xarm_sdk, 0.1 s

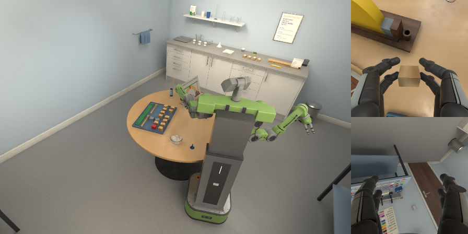R 267 -711 343, 24 -66 -71, 94 -3 34, 126, tips 18 -74 147, 18 74 147, -18 74 147, -18 -74 147. L 630 349 112, 4 -54 -84, -100 -1 -4, 39, tips 18 28 147, 18 -28 147, -18 -29 147, -18 29 146. Base. Camera -1183 252 1332, 79 11 -61, 18 -98 6
right.set_servo_cartesian([267.1, -711.2, 343.0, 154.1, 37.9, 71.7])
right.set_gripper_position(850)
right.move_thumb(18.4, -73.9, 146.7)
right.move_index(18.4, 73.7, 146.7)
right.move_middle(-18.4, 73.7, 146.7)
right.move_ring(-18.4, -73.7, 146.7)
left.set_servo_cartesian([629.6, 348.9, 112.4, -177.0, -32.3, -90.9])
left.set_gripper_position(266)
left.move_thumb(18.3, 27.6, 146.8)
left.move_index(18.4, -27.8, 146.6)
left.move_middle(-18.4, -28.7, 146.8)
left.move_ring(-18.4, 28.5, 146.4)
base.move(0.0, 0.0, 0.0)

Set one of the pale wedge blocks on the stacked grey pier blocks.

right.set_servo_cartesian([267.3, -711.1, 343.0, 154.0, 37.9, 71.7])
right.move_thumb(18.4, -73.8, 146.7)
right.move_index(18.4, 73.6, 146.7)
right.move_middle(-18.4, 73.6, 146.7)
right.move_ring(-18.4, -73.6, 146.7)
left.set_servo_cartesian([640.3, 329.8, 115.2, -177.7, -37.0, -81.5])
left.set_gripper_position(265)
left.move_thumb(18.3, 27.8, 146.9)
left.move_index(18.4, -27.6, 146.7)
left.move_middle(-18.4, -21.9, 145.6)
left.move_ring(-18.4, 22.7, 145.0)
base.move(0.0, 0.1, 0.0)
